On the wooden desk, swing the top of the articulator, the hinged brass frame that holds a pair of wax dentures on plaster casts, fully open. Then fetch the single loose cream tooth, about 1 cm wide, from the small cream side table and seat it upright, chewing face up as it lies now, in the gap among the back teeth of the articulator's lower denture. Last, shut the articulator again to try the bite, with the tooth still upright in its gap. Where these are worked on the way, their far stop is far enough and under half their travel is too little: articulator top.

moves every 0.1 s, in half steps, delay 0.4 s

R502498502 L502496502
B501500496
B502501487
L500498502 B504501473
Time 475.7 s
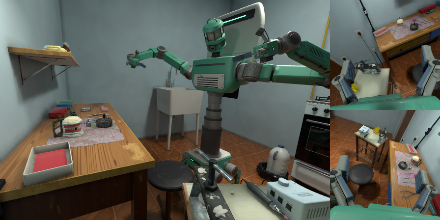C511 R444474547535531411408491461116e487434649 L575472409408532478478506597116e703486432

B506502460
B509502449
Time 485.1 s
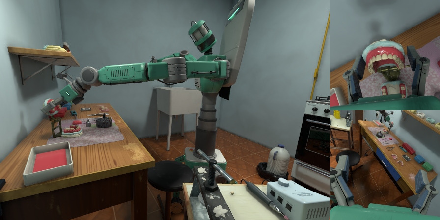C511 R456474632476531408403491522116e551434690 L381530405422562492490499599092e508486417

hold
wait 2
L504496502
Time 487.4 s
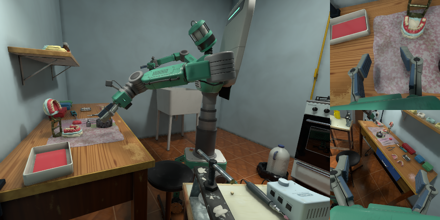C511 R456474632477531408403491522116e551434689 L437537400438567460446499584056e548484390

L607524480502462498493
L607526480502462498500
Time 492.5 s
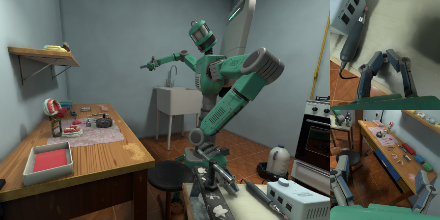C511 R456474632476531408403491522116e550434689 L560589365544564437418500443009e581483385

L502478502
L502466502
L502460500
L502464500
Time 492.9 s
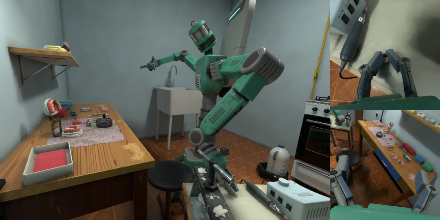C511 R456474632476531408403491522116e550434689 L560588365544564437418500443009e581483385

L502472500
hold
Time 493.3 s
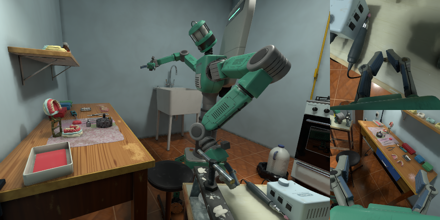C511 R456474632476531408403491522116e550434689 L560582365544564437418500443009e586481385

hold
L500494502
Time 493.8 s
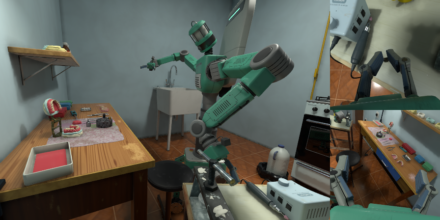C511 R456474632476531408403491522116e550434689 L560580365544564437418500443009e589480386

L435464532498530500500e486500499
L421460537498536500500e482502500
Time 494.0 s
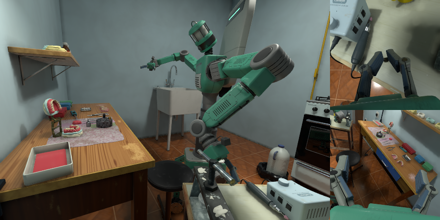C511 R456474632476531408403491522116e550434689 L560579365544564437418500443009e589480386

L415458538498538500500
L413456536498540500500
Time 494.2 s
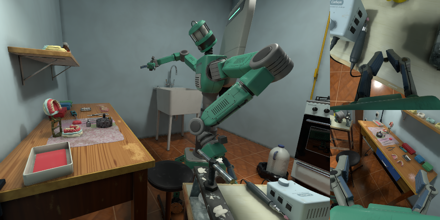C511 R456474632476531408403491522116e550434689 L556578366540564435415500448009e588479386

L411454534498540500500
L409454534498540500500
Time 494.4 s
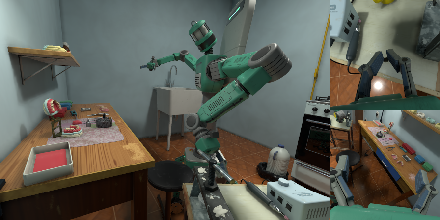C511 R456474632476531408403491522116e550434689 L549574370532564430409500459009e587479385

L407456533498538500500
L404456531498538500500
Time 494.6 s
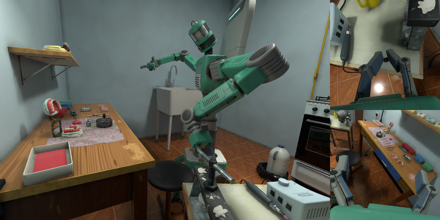C511 R456474632476531408403491522116e550434689 L539570374522563426404500472009e585480385

L402458531498540500500
L402458529498540500500
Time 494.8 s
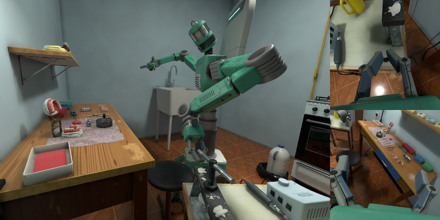C511 R456474632476531408403491522116e550434689 L530566377511563423401500486009e583480385

L400460529500540500500
L398462527500540500500
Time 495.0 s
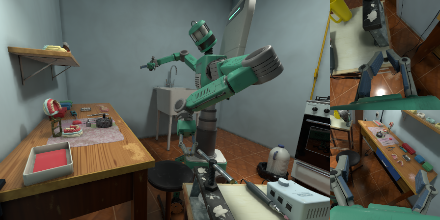C511 R456474632476531408403491522116e550434689 L520561381500563422400500500009e581481385

L398466529500540502500
L400468529500538502500
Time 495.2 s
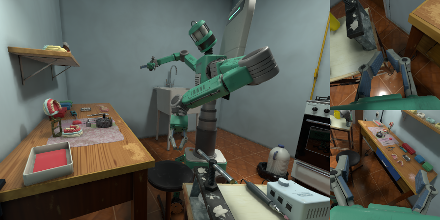C511 R456474632476531408403491522116e550434689 L509557384489562423401500514009e578482385

L400470529500538502500
L398472529500540502500
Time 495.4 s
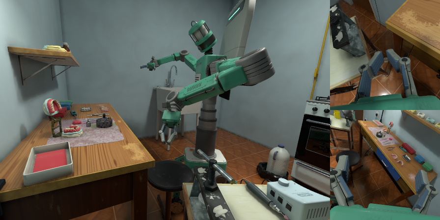C511 R456474632476531408403491522116e550434689 L498553387478562425404501529009e575482385

L400476527500540500500
L400478527500540500500
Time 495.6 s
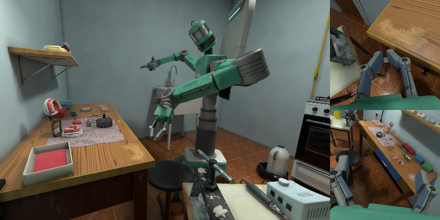C511 R456474632476531408403491522116e550434689 L487550390468562429409500542009e571483385

L398482529500540502500
L398484529500540502500
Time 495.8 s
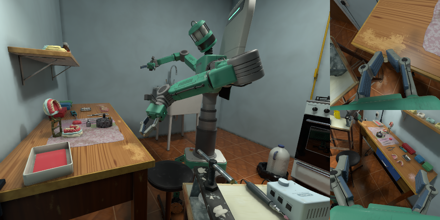C511 R456474632476531408403491522116e550434689 L477548392458562434416500554009e567483385

L400486529502540500500
L398486527502540500500e451508514
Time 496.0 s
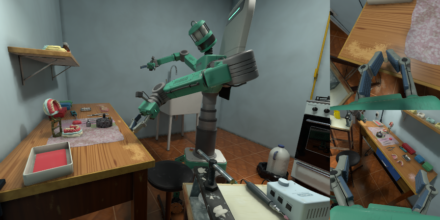C511 R456474632476531408403491522116e550434689 L466545395449562441424501565009e563484386

L398488527502540500500e449508517
L400492527500540500500e445506519
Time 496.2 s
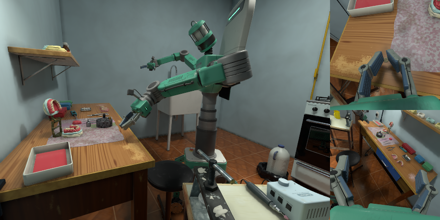C511 R456474632476531408403491522116e550434689 L455544398441562448434500575009e559484387

L400490529500540500500e440502524
L400492529502540500500e434504528
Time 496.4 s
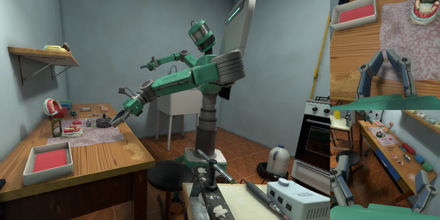C511 R456474632476531408403491522116e550434689 L444543401435563458446500584009e554484388

L400492529502538500500
L404494527502538498500
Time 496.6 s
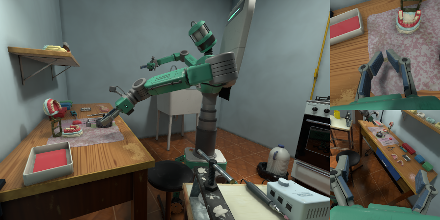C511 R456474632476531408403491522116e551435689 L433542404429563468459500591009e548485390

L412494524500536498500
L433498518500526500500
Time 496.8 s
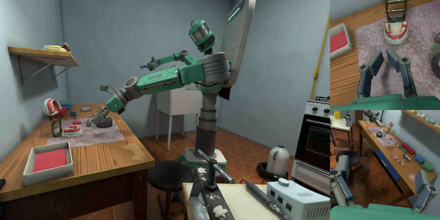C511 R456474632476531408403491522116e551434689 L422541407426563478472501596009e542485392

L459506512500516502500
L482512506
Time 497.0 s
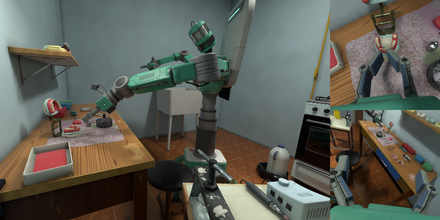C511 R456474632476531408403491522116e551435689 L411541410424564489486500599009e535485395

L498512500500502500500
hold
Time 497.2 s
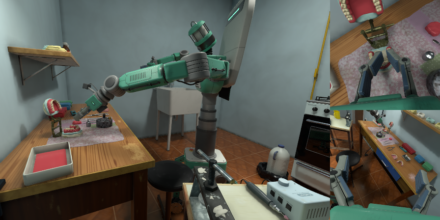C511 R456474632476531408403491522116e551434689 L402541412424564498498500600009e527484400

hold
hold
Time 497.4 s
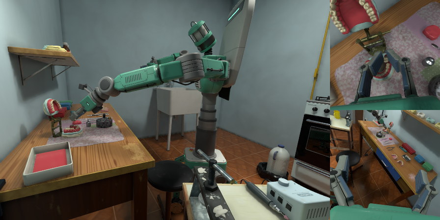C511 R456474632476531408403491522116e551434689 L398542413423564502503500600009e522485403

hold
hold
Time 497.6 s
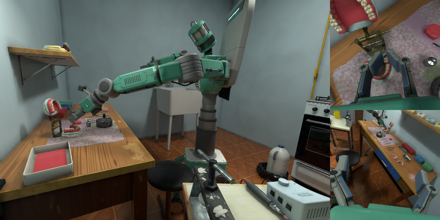C511 R456474632476531408403491522116e551434689 L398543413423564502503500600009e521485404

L504496502
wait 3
L502502504
L501508506
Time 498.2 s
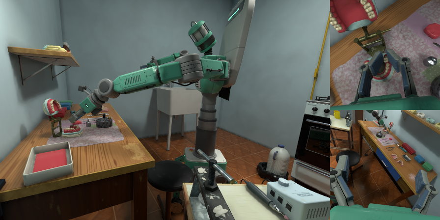C511 R456474632476531408403491522116e551434689 L398544413423564502503500600009e522485404

L501510506
L502506504
hold
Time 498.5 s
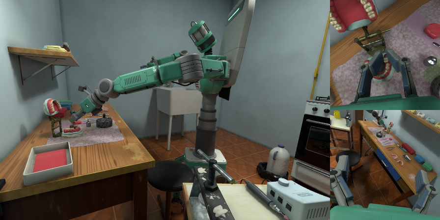C511 R456474632476531408403491522116e551434689 L398544413423564502503500600009e522485404

L506498501
L504498502
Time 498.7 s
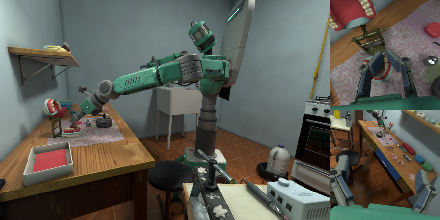C511 R456474632476531408403491522116e551434689 L398545414423564502503500600009e521486404

L500498500
L498496500
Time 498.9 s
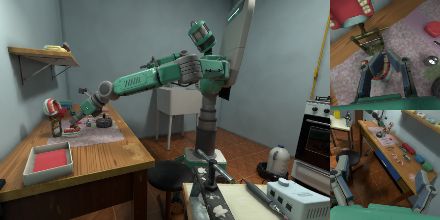C511 R456474632476531408403491522116e551434689 L398546414424564502503500600009e521486404

hold
hold
